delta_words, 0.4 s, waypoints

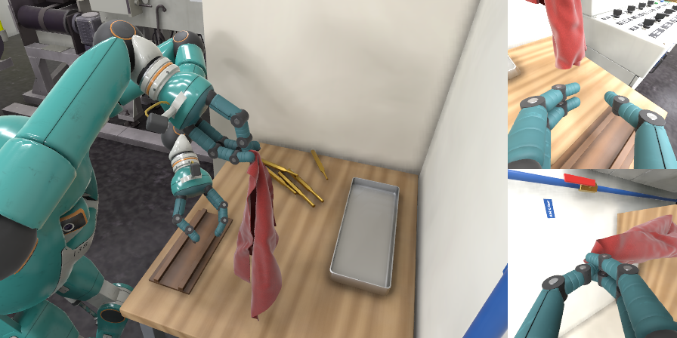R -5 311 459, 78 53 -33, -49 85 19, 0, tips 0 2 142, 12 -1 146, -12 -4 143. L -94 589 559, 34 52 -79, -92 0 -40, 34, tips 0 26 146, 12 -25 147, -12 -25 147. Base. Camera 1583, 1 60 80, 100 -1 0

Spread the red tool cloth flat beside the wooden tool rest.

R right 0 tipaway 0t500516490i500483490m500488493 L open 1t500501500i500500500m500499500 B500500500
